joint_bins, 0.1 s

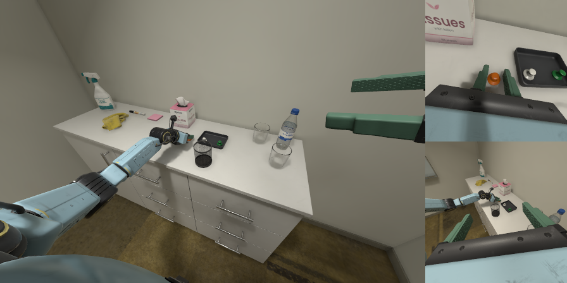R joints 60 43 -22 136 -96 69 8, 367 -82 411, 44 84 -31, 90 -40 18, 110. L joints 30 37 -20 72 -133 36 -7, 650 401 26, 84 -12 -53, -14 -99 0, 32. Torso joints 250. Camera 101 33 495, 73 30 -62, 38 -93 0

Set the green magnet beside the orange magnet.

128 128 128 128 128 128 128 255 130 130 128 131 131 132 127 74 128
